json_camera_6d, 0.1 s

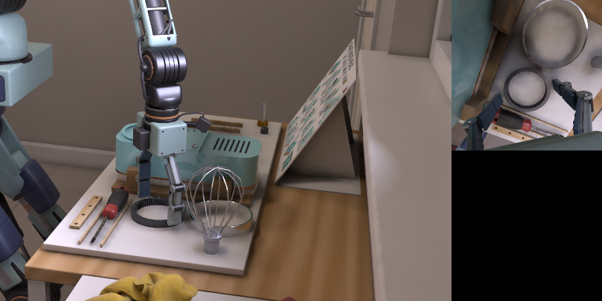R -131 108 1415, -7 93 36, 51 34 -79, 120. Base. Camera 1366, 6 -93 -35
{"arm": {"position": [-0.131, 0.108, 1.415], "rotation": [0.855, -0.135, 0.501, 0.515, 0.342, -0.786], "gripper": 0.120}, "base": [0.000, 0.000, 0.000]}

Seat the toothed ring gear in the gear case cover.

{"arm": {"position": [-0.131, 0.108, 1.415], "rotation": [0.855, -0.135, 0.501, 0.515, 0.342, -0.786], "gripper": 0.099}, "base": [0.000, 0.000, 0.000]}
